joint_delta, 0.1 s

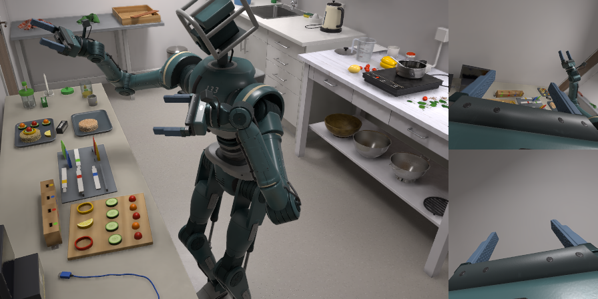R joints 43 61 -7 122 10 -36 34, 512 -345 1455, 86 6 50, -11 -95 31, 110. L joints 31 47 18 139 -91 69 27, 387 197 1331, 67 -74 -7, -69 -65 32, 110. Torso joints 466. Base. Camera 870 1055 1804, -54 -67 -51, -78 63 0

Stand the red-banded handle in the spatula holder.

R445508514495656343469500 B500500500
